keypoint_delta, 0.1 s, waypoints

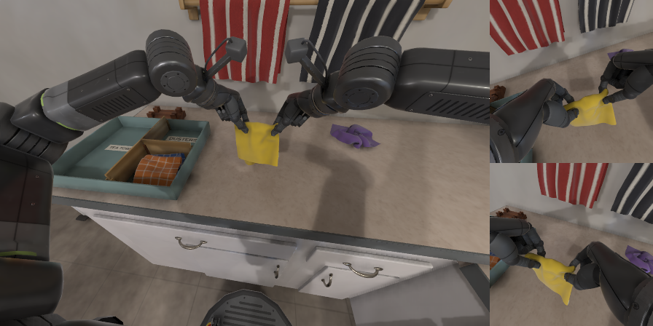R 79 236 372, -48 87 7, 14 0 99, 0, tips 15 39 124, 16 55 125, 6 45 63, -10 43 56, -22 42 51. L -2 236 382, 43 90 -7, -15 0 -99, 0, tips 18 -41 123, 20 -57 125, 6 -45 63, -10 -43 56, -22 -42 51. Base. Head 8 42. Camera 430, 0 69 72, 100 1 0

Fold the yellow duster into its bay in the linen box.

R501500500501501500501501500t500509497i501493498m500500500r501500501l500500501 L501500500501500500500500500t500483493i500517493m500500501r500501500l501500500 B500577500 E502500
